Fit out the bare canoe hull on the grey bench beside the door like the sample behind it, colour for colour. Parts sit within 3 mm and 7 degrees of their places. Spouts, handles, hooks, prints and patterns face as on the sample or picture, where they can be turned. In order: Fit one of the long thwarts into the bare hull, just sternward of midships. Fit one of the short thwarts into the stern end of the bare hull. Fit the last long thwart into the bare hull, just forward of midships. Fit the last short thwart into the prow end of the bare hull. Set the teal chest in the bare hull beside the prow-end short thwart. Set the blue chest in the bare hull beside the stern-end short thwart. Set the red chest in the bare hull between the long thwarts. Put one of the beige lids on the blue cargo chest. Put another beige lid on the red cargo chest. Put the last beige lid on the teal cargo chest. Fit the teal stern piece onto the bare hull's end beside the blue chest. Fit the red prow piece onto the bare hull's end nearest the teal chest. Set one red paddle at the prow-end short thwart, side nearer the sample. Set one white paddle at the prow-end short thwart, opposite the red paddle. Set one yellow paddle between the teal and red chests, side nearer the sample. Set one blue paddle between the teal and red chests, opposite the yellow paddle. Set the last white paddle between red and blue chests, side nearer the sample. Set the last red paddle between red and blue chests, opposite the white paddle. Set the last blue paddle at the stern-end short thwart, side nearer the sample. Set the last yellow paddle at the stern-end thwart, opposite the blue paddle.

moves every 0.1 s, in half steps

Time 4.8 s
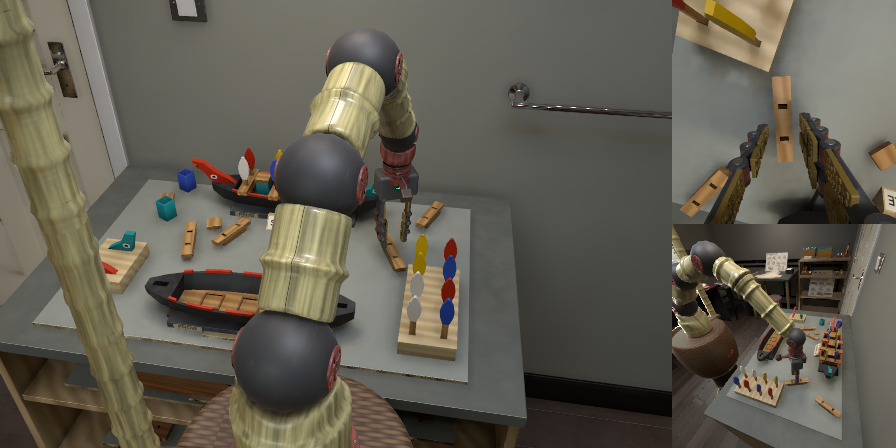C537 R532724539500600500403500478040e510587461

R500510500
R500526502
R500538500
R500540500
R500532498
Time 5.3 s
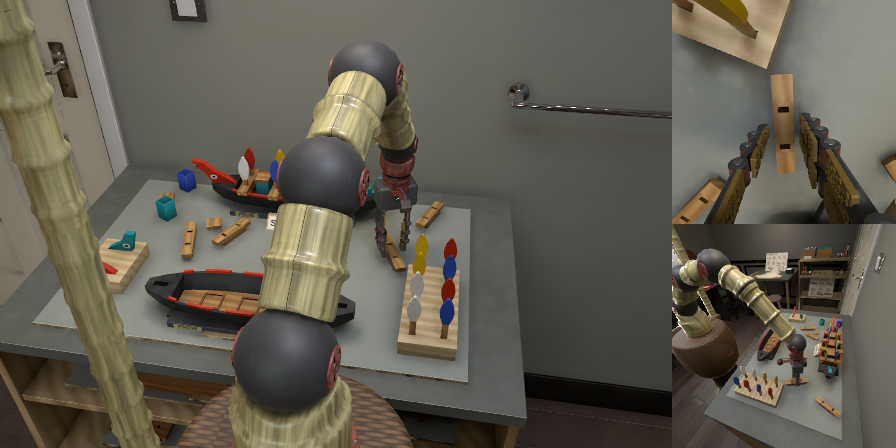C537 R533731540500600500402500478040e511592463

R500522496
hold
R500500496
hold
hold
R500496498500498500476
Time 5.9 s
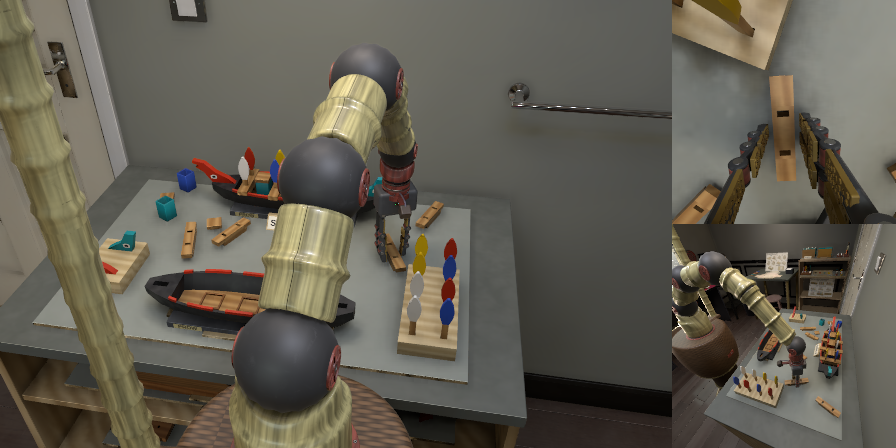C537 R533735540500600500402500478040e511594464

hold
R500496498500500500500
hold
hold
hold
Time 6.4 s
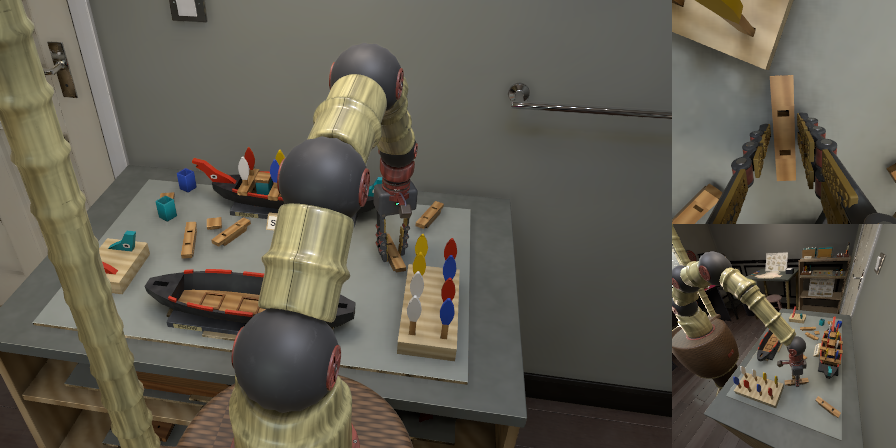C537 R533735540500600500403500477031e511594464

hold
hold
R500494498
R500478498
R500458498
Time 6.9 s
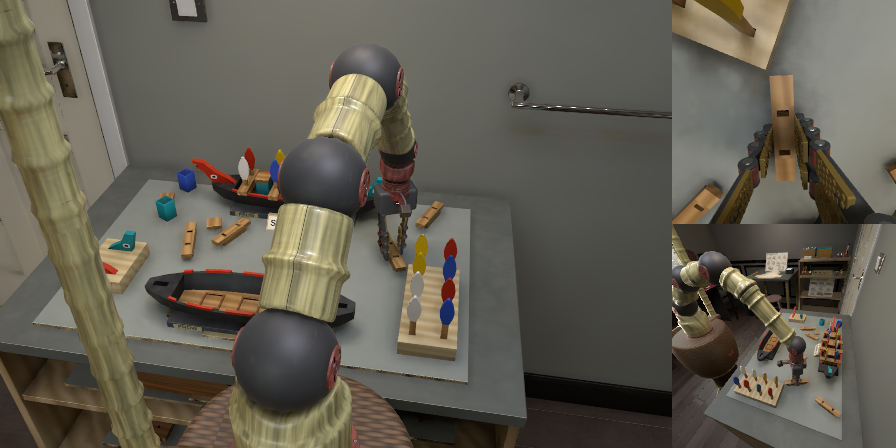C537 R533733540500600500403500477025e511593464

R500442498
R500440498
R500450498
R500466498
R500482498
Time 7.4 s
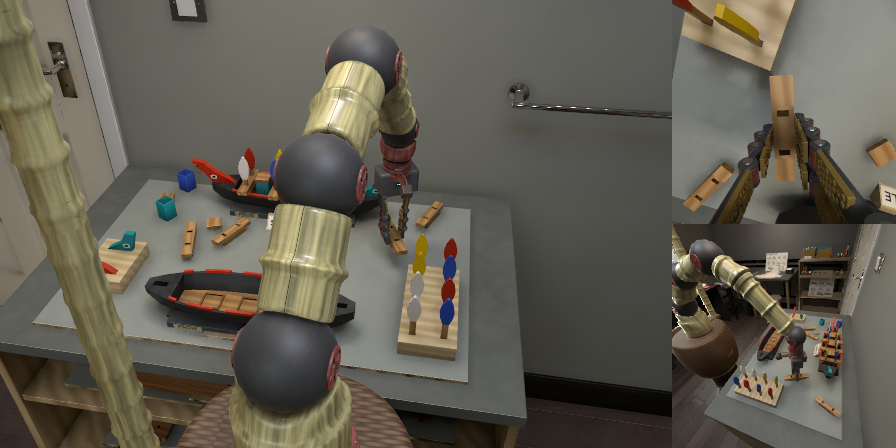C537 R533721540500600500403500477025e510586460

hold
R500496498
hold
R498494496
R490484488500502500500
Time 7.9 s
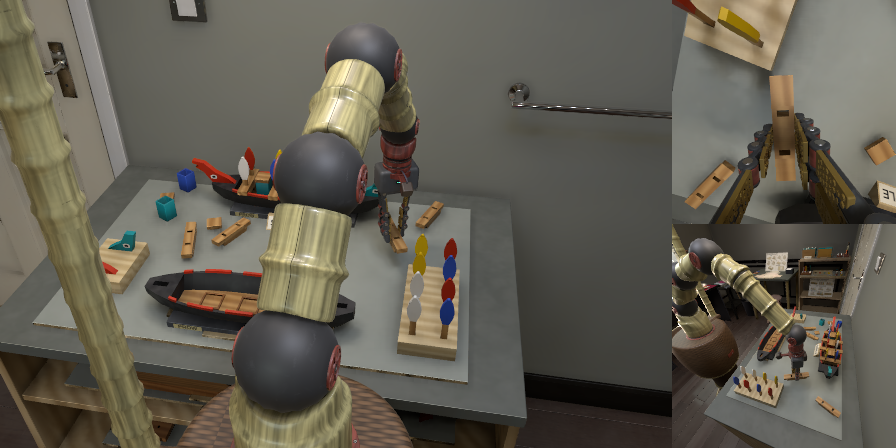C537 R533720540500600500403500477025e510585460

R475474479500506500500
R451468464500510500500
R428468448500512500500
R418474439500514500500
R414480437498514500500
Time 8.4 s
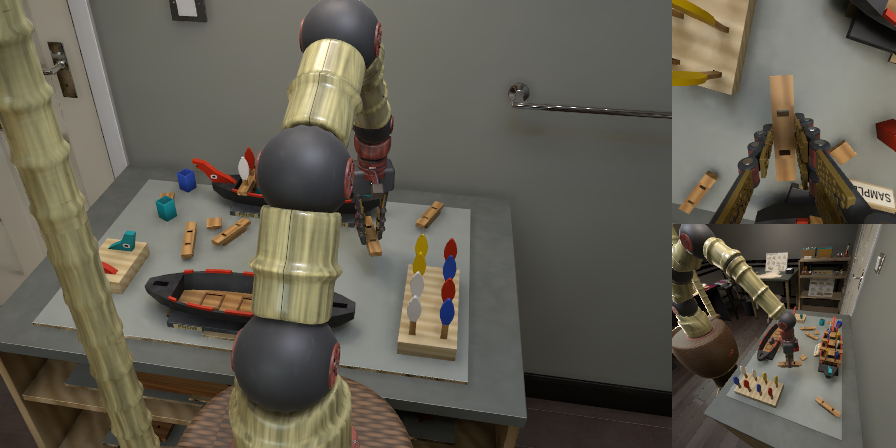C537 R516713528500600501401501488025e501574452

R416486435498514502500
R416488437498514502500
R416490435498514502500
R416490437498514500500
R416492435500514502500
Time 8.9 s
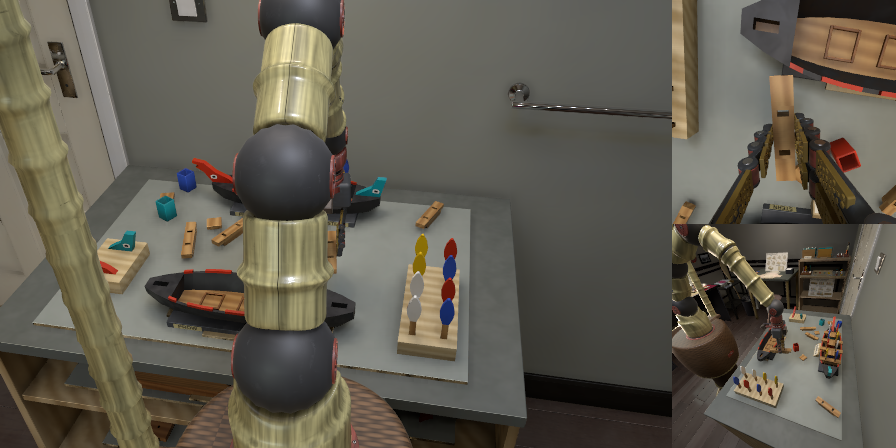C537 R493711511501600500400501501025e489564442

R416494435500514502500
R416496435498514502500
R416498437498514502500
R422500443500512502500
R430504446500512502500
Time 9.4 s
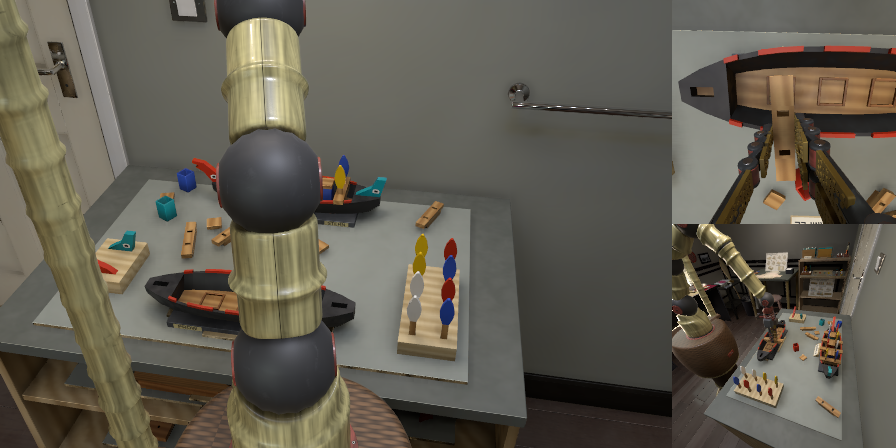C537 R472711495500600501401500512025e478558432

R442506454498510502500
R455508465498508502500
R471512477
R486514486500502500500
R496508494
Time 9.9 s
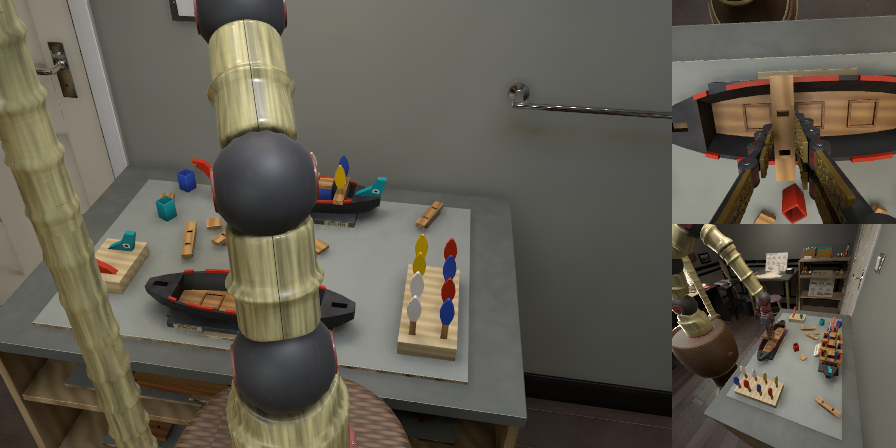C537 R461715487500600500402500519025e472558431

hold
hold
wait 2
R502498498
R504498498
hold
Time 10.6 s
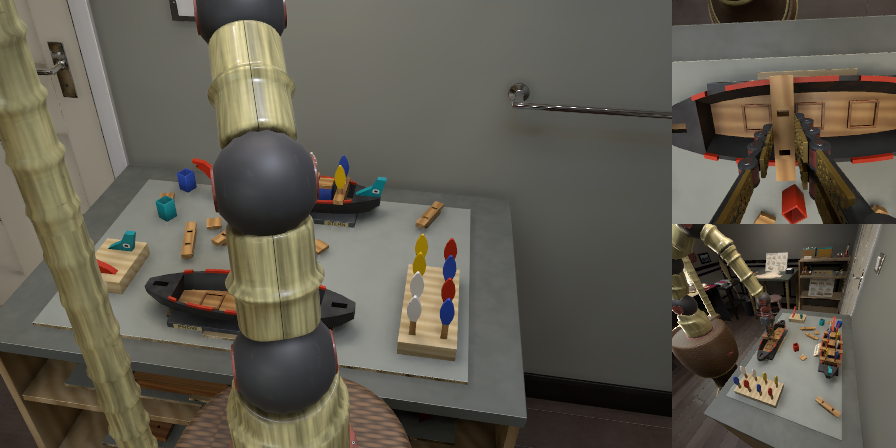C537 R461715487500600500402500519025e472558431

hold
hold
hold
R502502496
R502506496
R502506498
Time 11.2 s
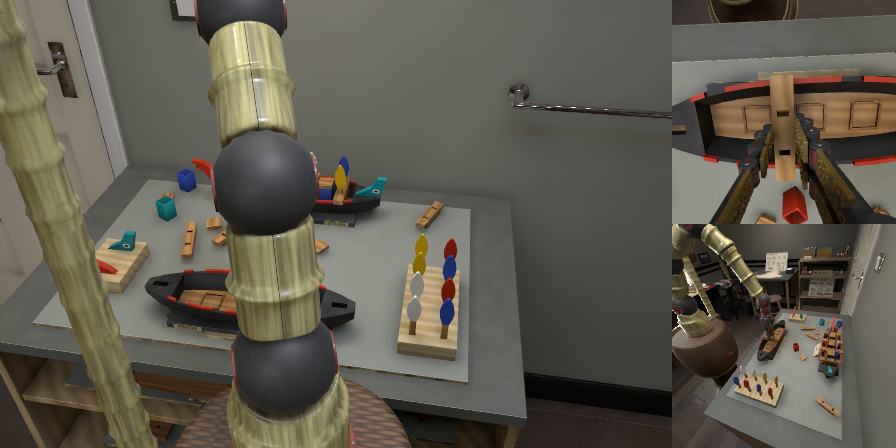C537 R462716487500600500402500519025e472559431

R502506498
R502506498
R502506498
R500506498
R500508496
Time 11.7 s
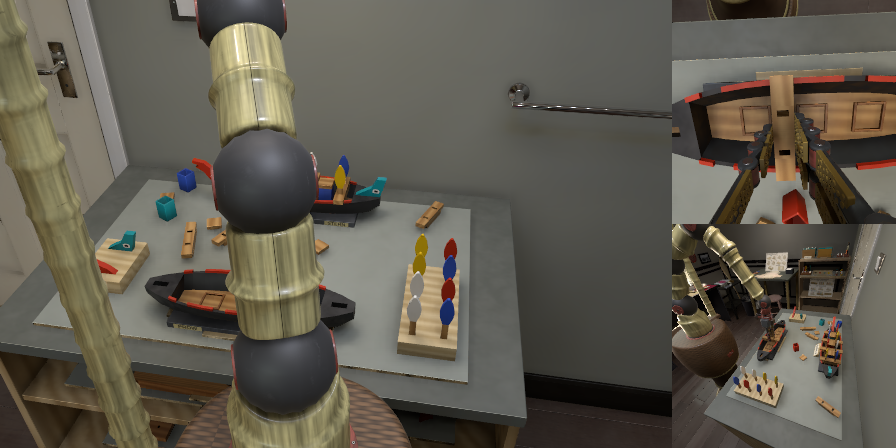C537 R461719487500600500402500519025e472560433

R502508496
R502506496
R502496498
hold
hold
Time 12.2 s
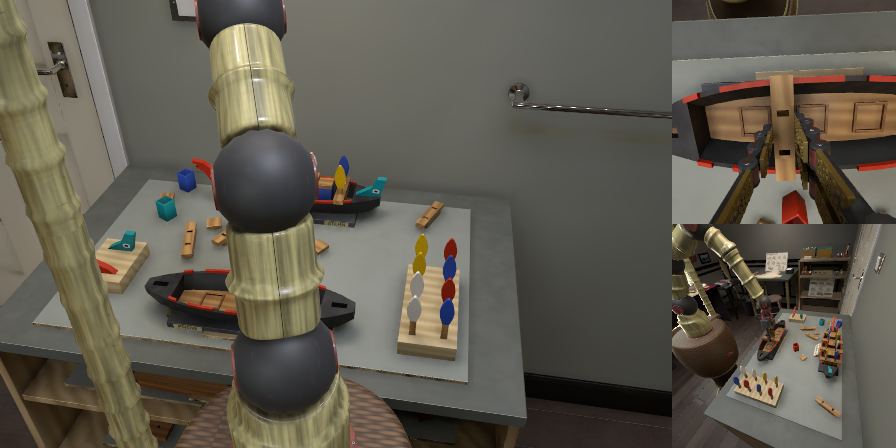C537 R461720487500600500402500519025e472561434

hold
hold
hold
R502496496500500502515
hold
R502498498
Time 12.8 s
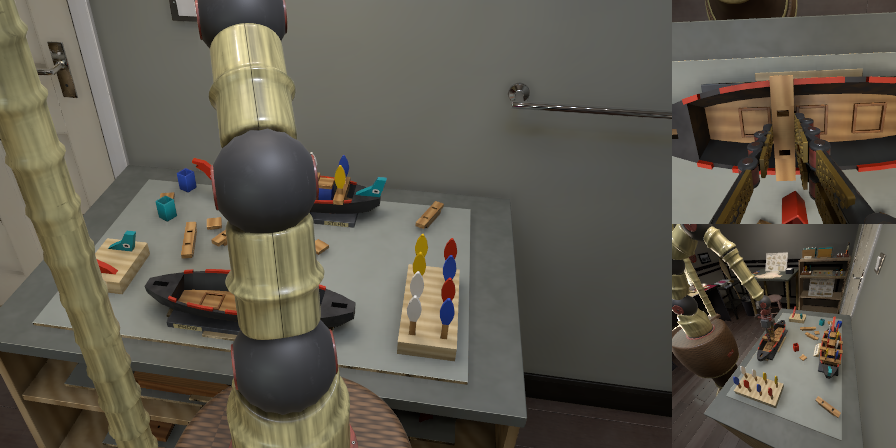C537 R461719487500600500402500519025e472560433

hold
hold
hold
hold
hold
R502492498
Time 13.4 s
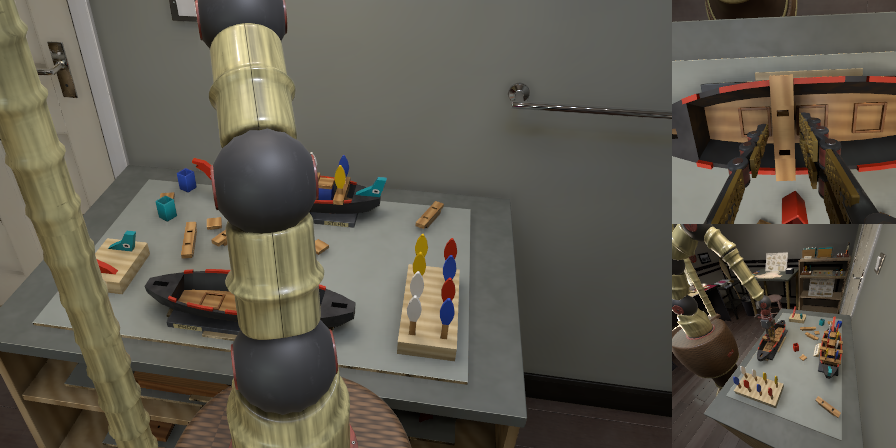C537 R461720487500600500402500519040e472561434

R502476498
R510460504502502500500
R533452525502504500500
R556456548504508498500
R572466564504508498500
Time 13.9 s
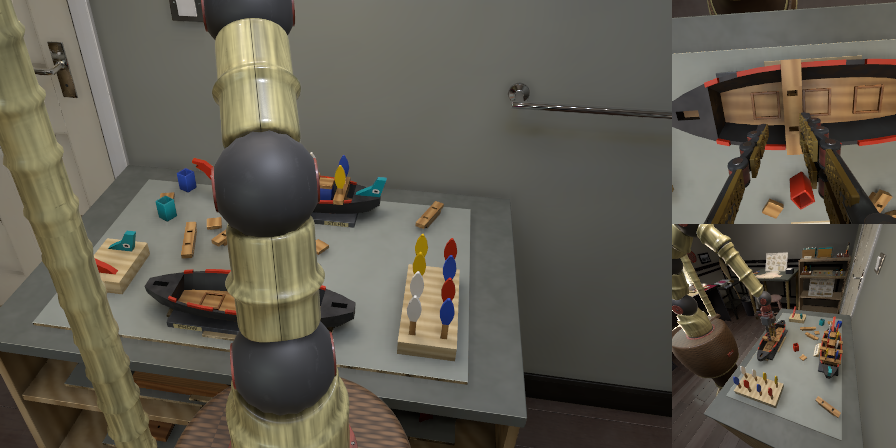C537 R468711493500600502402500522040e476557430

R576478565504508498500
R578484569504510498500
R578486567504510498500
R578490565506508498500
R578492567506508498500
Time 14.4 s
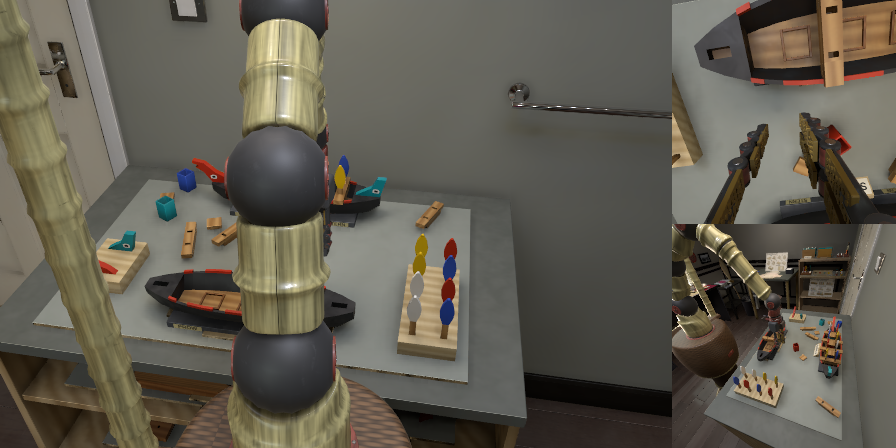C537 R488707512501600505404499530040e486560437

R578494567506508498500
R578496567506508498500
R578498567506508498500
R578500567506510496500
R578502567506510496500
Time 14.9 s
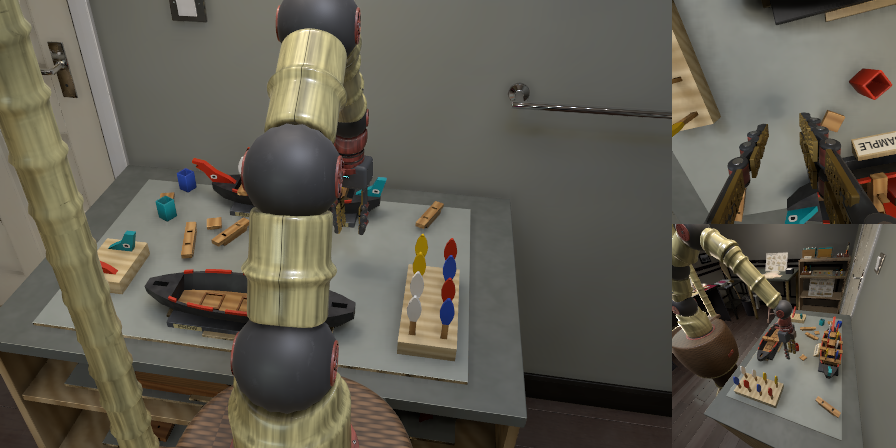C537 R507707529502600508407499536040e495568447

R578502569506508498500
R578506567506508498500
R578506567506508498500
R578508567506510496500
R576510567506510496500
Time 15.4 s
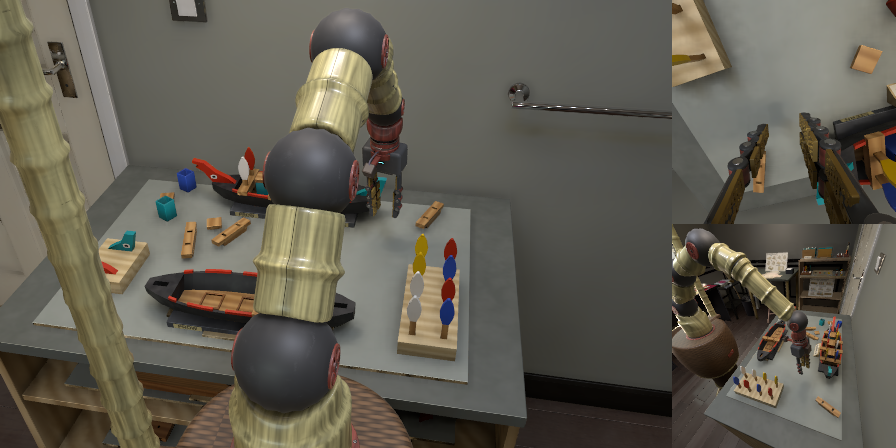C537 R530709550505599512411500545040e505581457

R574514566504508498500
R576516567504508498500
R576520567504508498500
R572524564504508498500
R566526558502508498500
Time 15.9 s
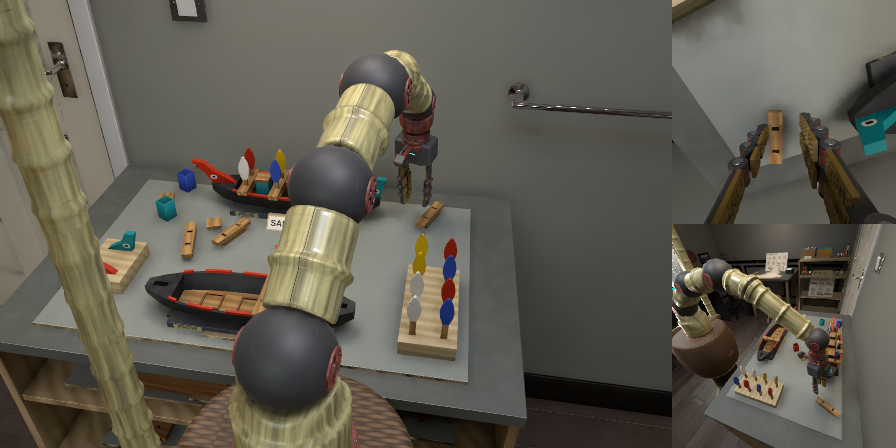C537 R550715569507599513414500551040e516602468

R556528550502508498500
R543532539502506498500
R529534525502504498500
R512530512
R502520502502502500500
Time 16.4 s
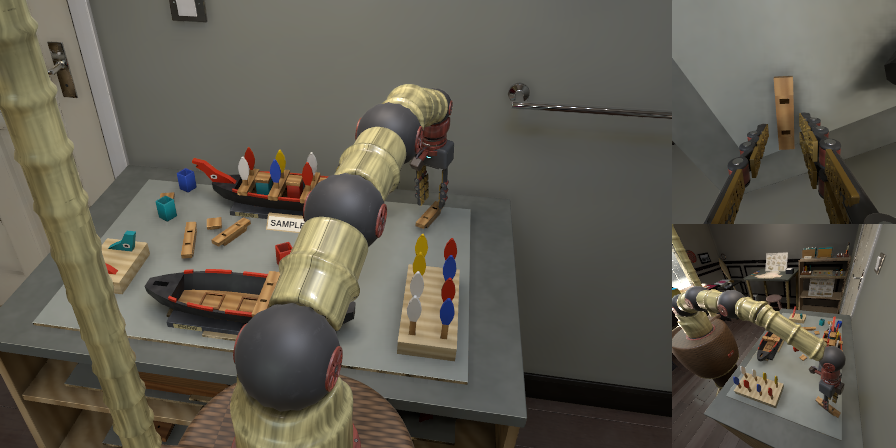C537 R561724579508599512417500556040e521624475

R498508498
hold
R496496496502500498500
hold
R498496496
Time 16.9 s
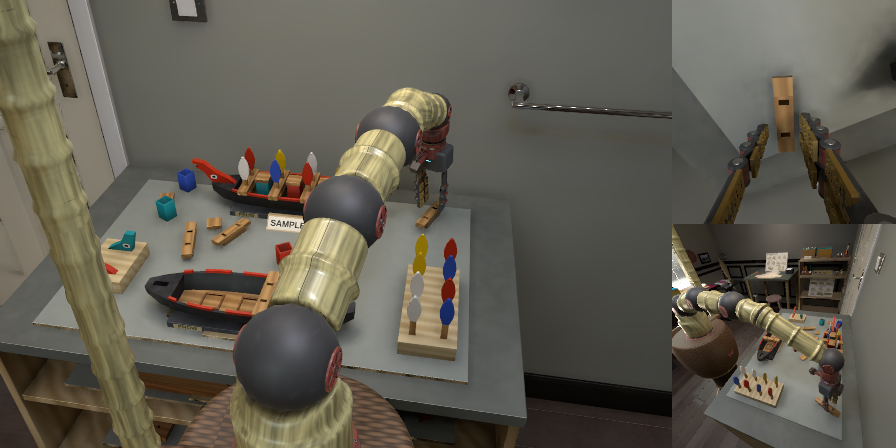C537 R561726579509599513417500556040e521625475

hold
hold
R496496494
hold
hold
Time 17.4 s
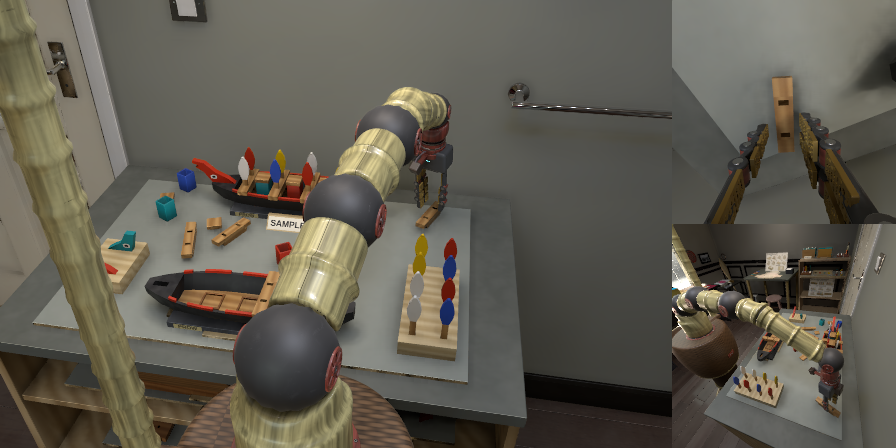C537 R561726579509599513417500556040e521624475

R496496494
hold
hold
R498504494
R496514494500498500500
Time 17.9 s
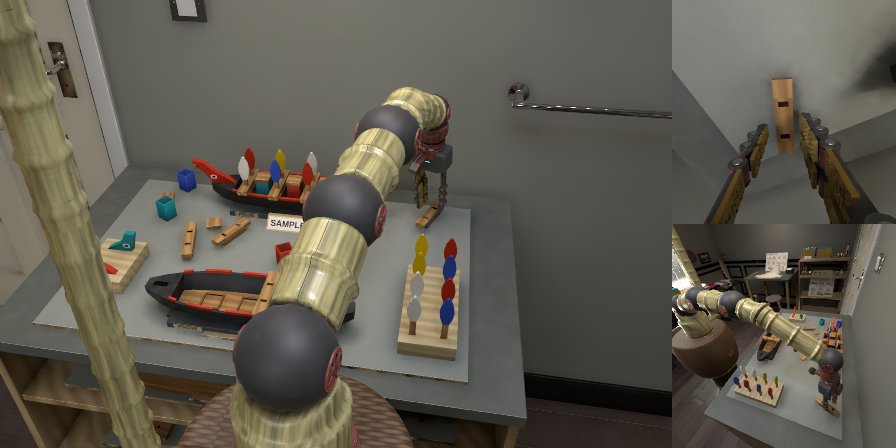C537 R561727579509599513417500556040e521624475

R496524494
R496526496
R498524496
R498518496
R498508496
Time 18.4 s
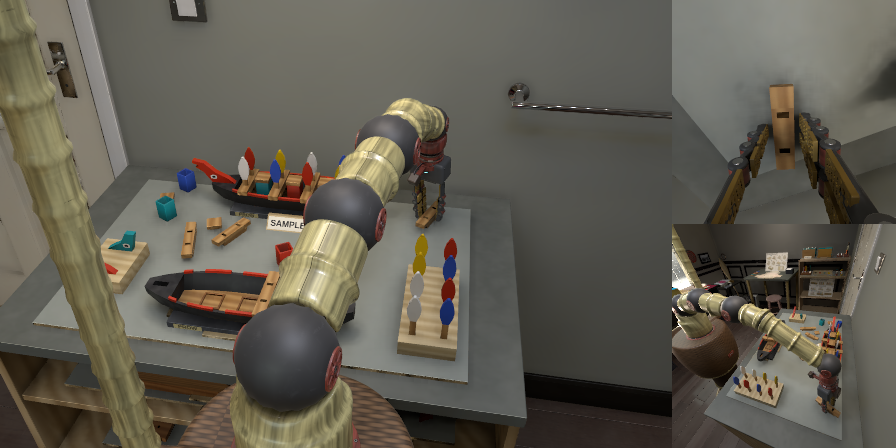C537 R560734579509599513417500555040e521629475

hold
hold
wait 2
R500496496500500500475
hold
R498496496
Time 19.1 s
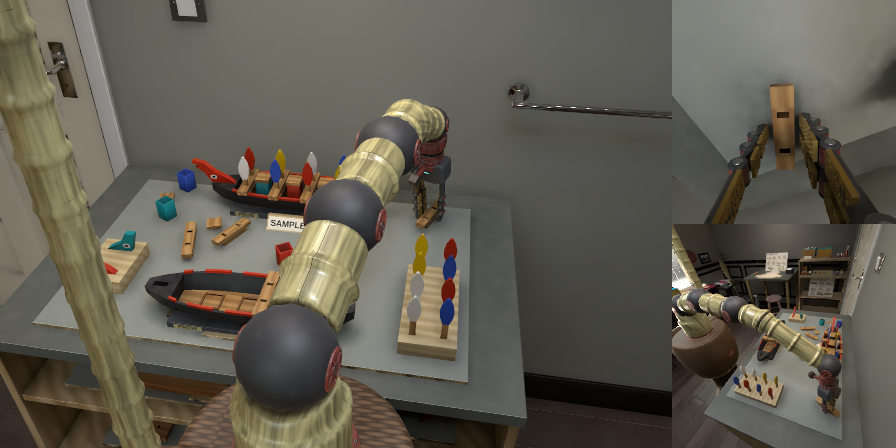C537 R561734579509599513417500555040e521630476

hold
hold
hold
hold
hold
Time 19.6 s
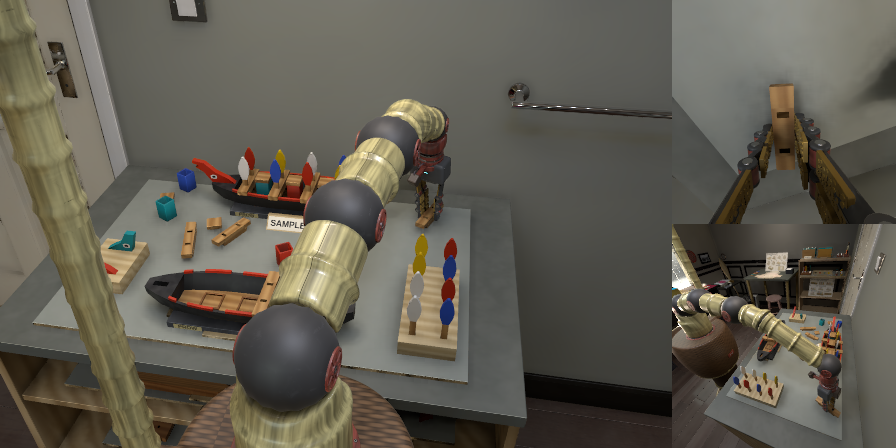C537 R560734579509599513417500555025e521630476

R498492496
R498474496
R498454496
R498440496
R498440494
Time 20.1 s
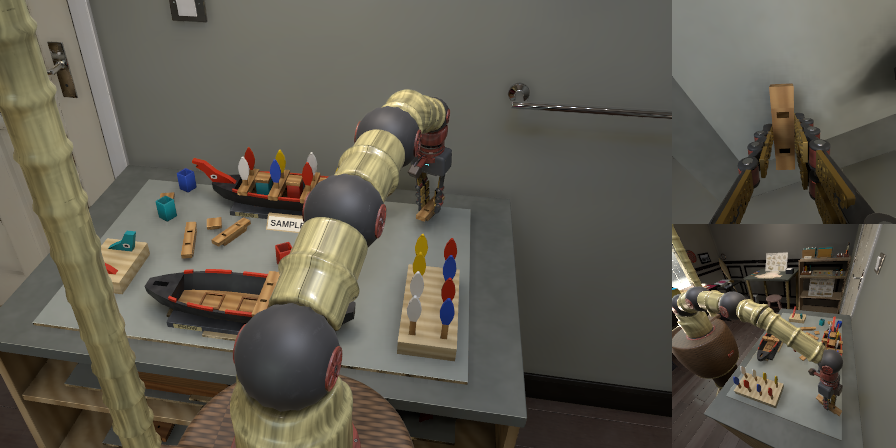C537 R560727579509599513417500555025e521624475

R500450496
R500466496
R498484496
R498492496
hold
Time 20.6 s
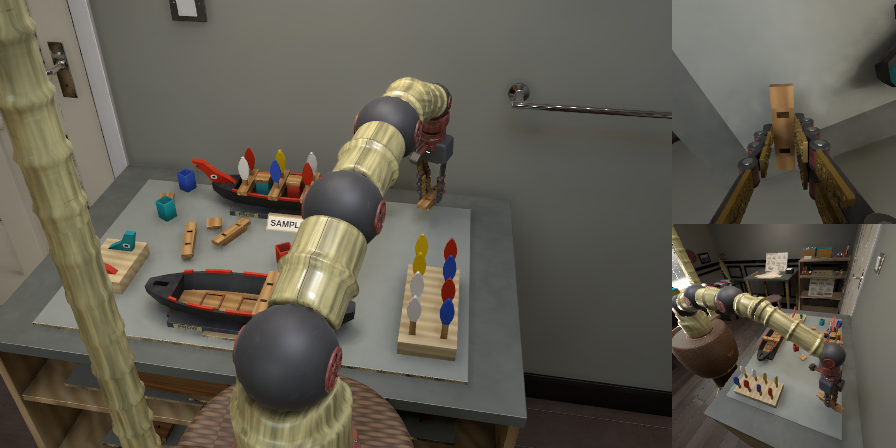C537 R561720579509599513417500555025e520620474

hold
R489482484500498500500
R477470473500496500500
R460460451502492500500
R446466432500492500500
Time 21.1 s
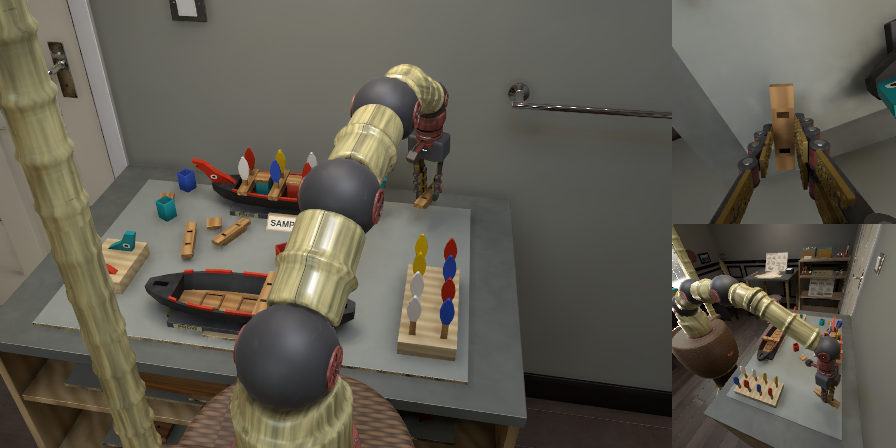C537 R558716575508599514416500554025e518607470

R435470420498492500500
R431476416498490500500
R431482416498490502500
R431484416498490502500
R431486416498490502500
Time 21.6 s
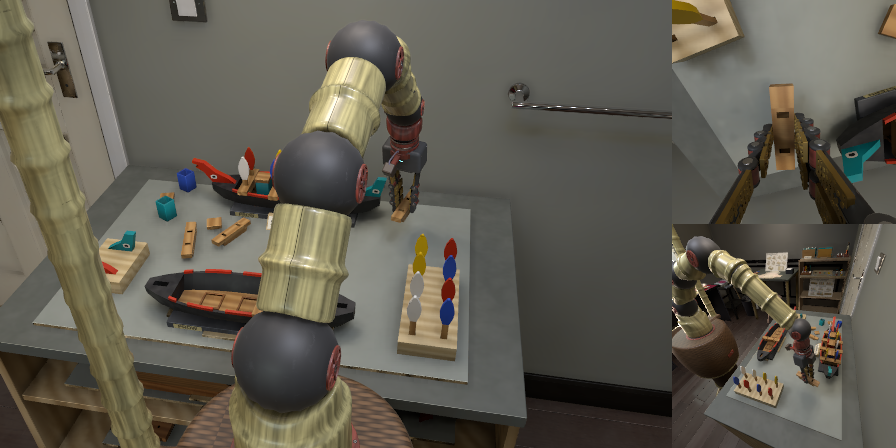C537 R539710552507599515411500545025e509582457

R431488414498490502500
R431490414498492500500
R433492414498492500500
R431492416498490502500
R431494416498490502500
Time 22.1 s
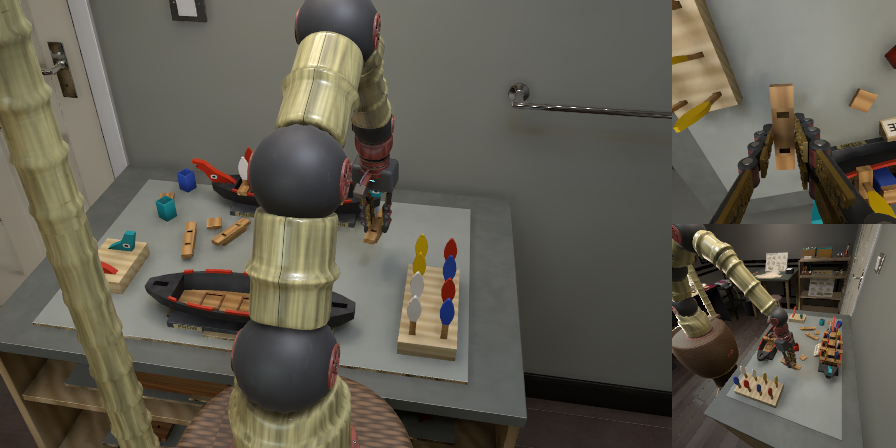C537 R520708529506599516407500537025e500567443

R431496414498490500500
R433496414498490500500
R433498416498490502500
R433500416498490502500
R433502416498490502500
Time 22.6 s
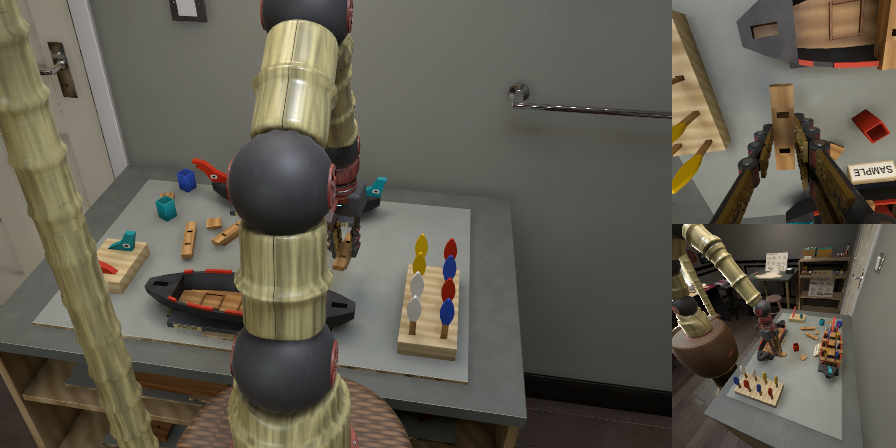C537 R502708506505599516404500528025e491558430

R433504414498490502500
R437506420498492502500
R444508428498492500500e475488481
R454510442500494500500e480494489
R464514451500494502500e484500495
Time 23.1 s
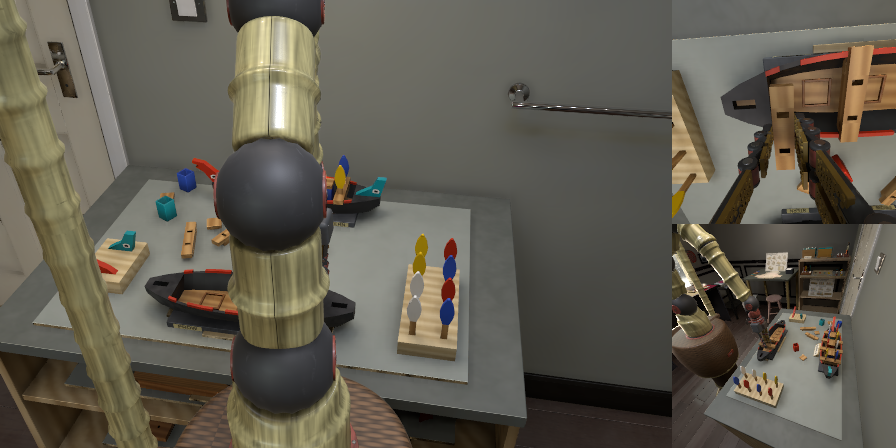C537 R487710488504599516402501521025e483553421

R477518467e490508504
R489518482e494512514
R496510492e496510514
R500502496e498506508
R502496498500498500500e500504506
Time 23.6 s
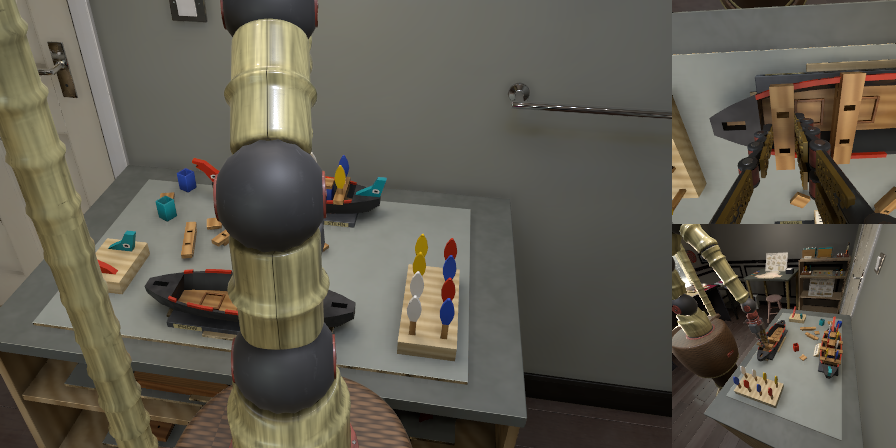C537 R482715482503599516402500519025e482554422

Re500504506
hold
hold
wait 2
R504498500
hold
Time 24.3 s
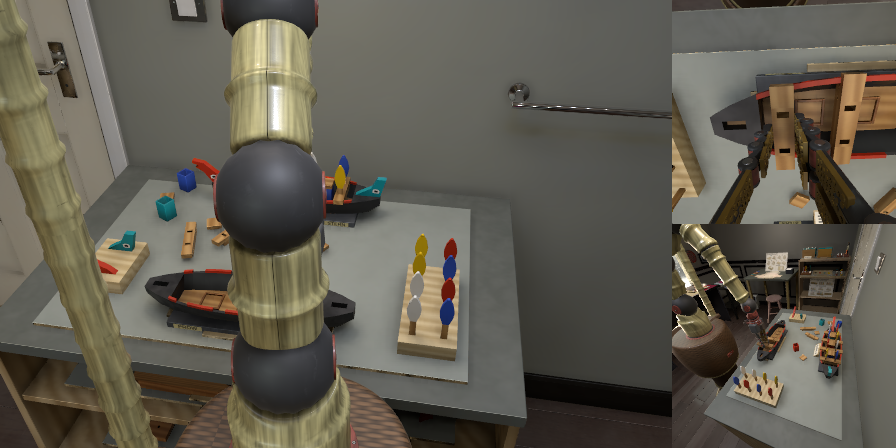C537 R482715482503599515402500519025e482554422

hold
hold
R502498498
R502502500
R502504500
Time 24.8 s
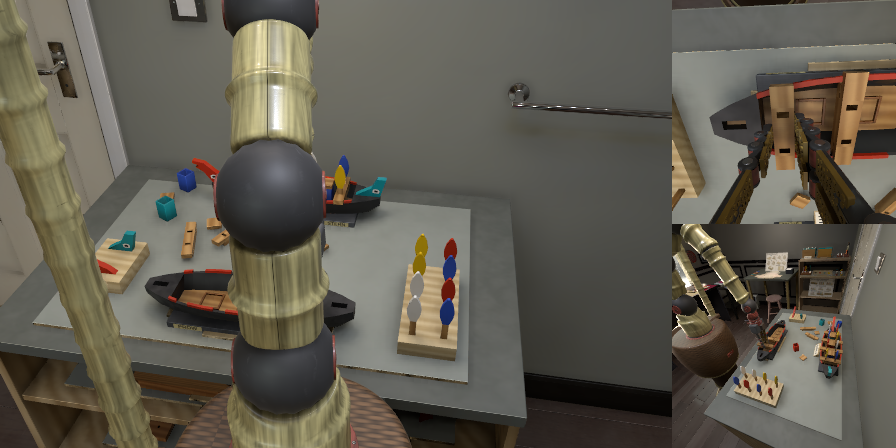C537 R483715482503599515402500519025e482555422

R502506500
R502506498
R502508498
R502508498
R502508496
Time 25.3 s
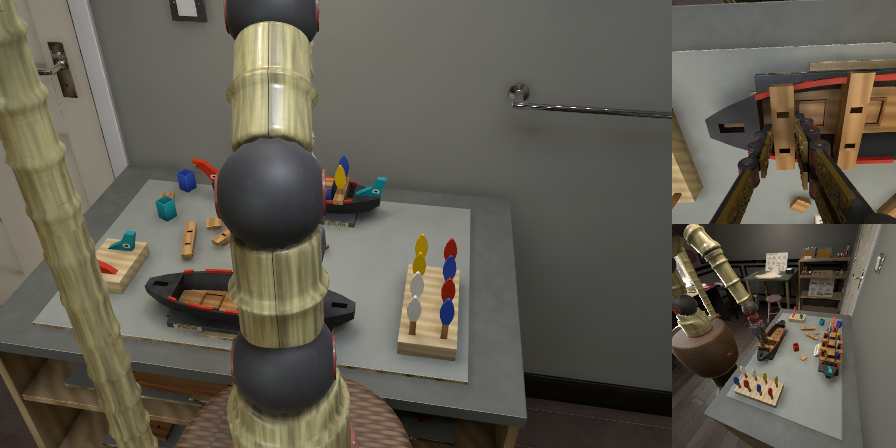C537 R483718483503599515402500518025e482556425

R502506496
R502506498
R500506498
R502496498
hold
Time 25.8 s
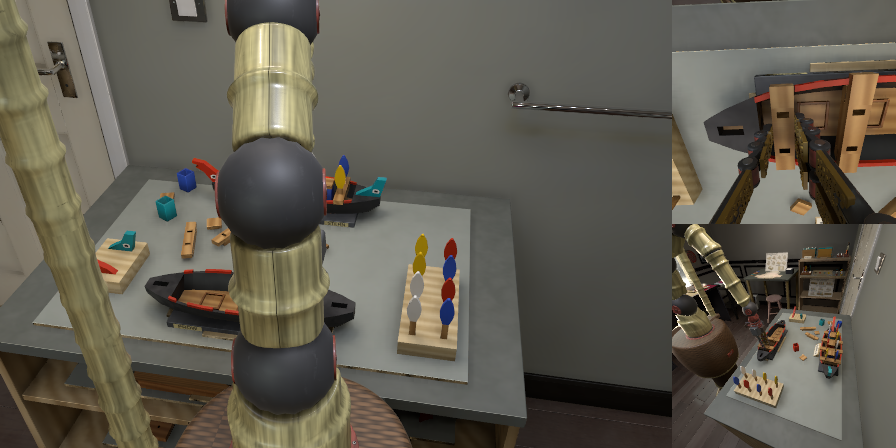C537 R483719483503599516402500519025e482557426

hold
hold
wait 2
R500498498500500500513
hold
hold
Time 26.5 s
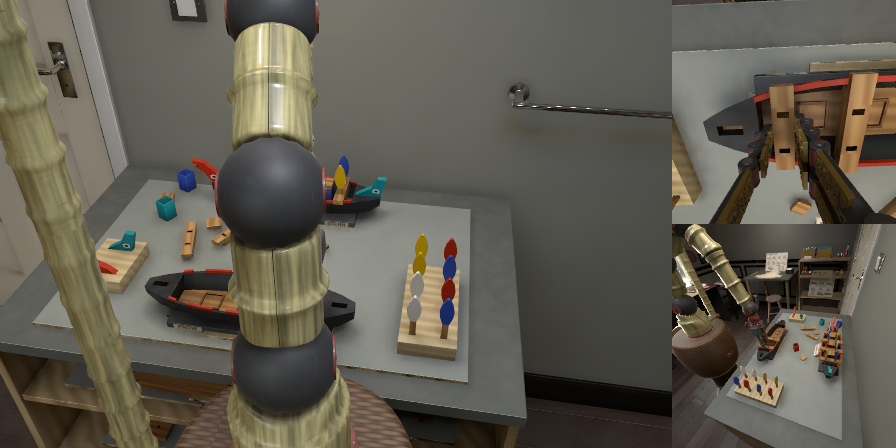C537 R483719483503599515402500519025e482557425

hold
hold
hold
R502496496
R502480496
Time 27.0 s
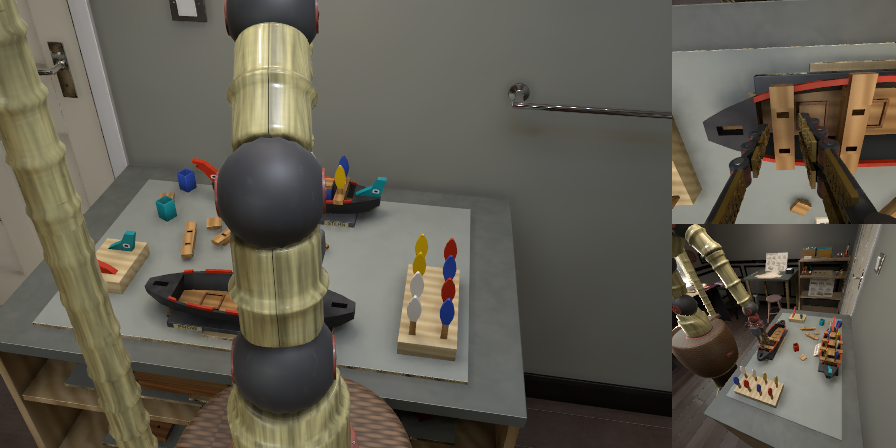C537 R482719483503599515402500518038e482557425

R504460498
R514436508498498500500
R529418519496494502500
R547414532494490502500
R562424544492490500500
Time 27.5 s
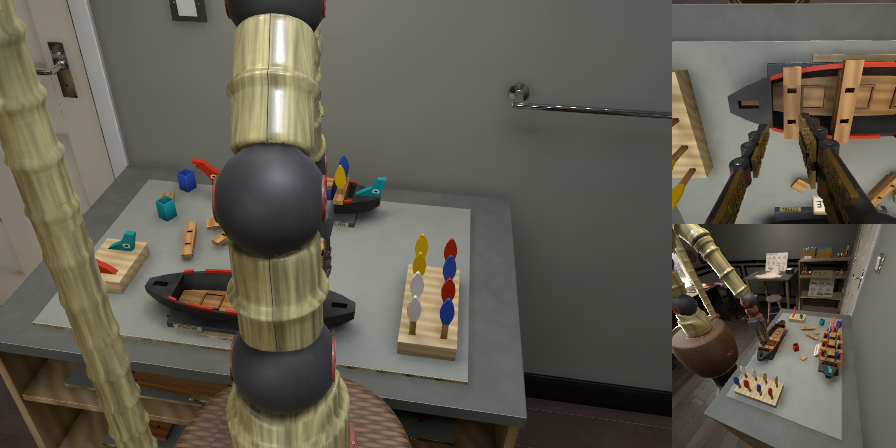C537 R488703486501599513401500514038e485549416

R574436552492490500500
R580448557492490500500
R584456559494490500500
R586462559494490500500
R586468559494490498500
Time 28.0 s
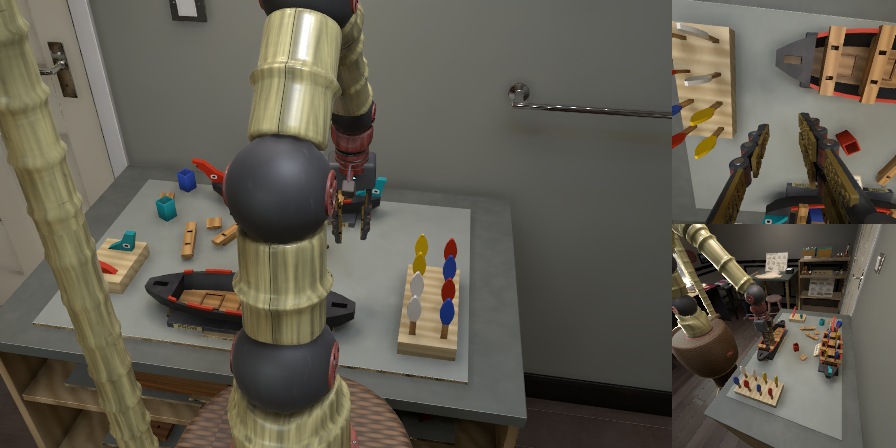C537 R509690502499600506400499505038e494550422

R586474559494490498500
R588480561494490498500
R588484561494490498500
R584490557496492498500
R576492551500492498500
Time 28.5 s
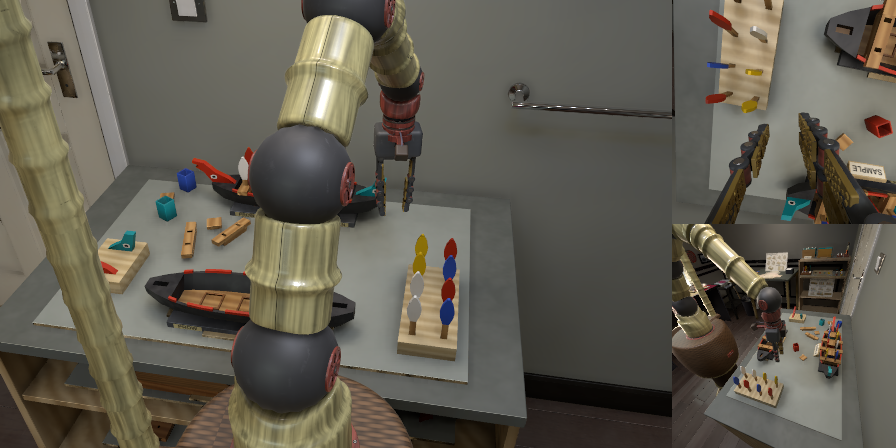C537 R532685519499600500400499496038e505558435

R564494544502492498500
R551498534502494498500
R535504523
R520510513500498500500
R508508504
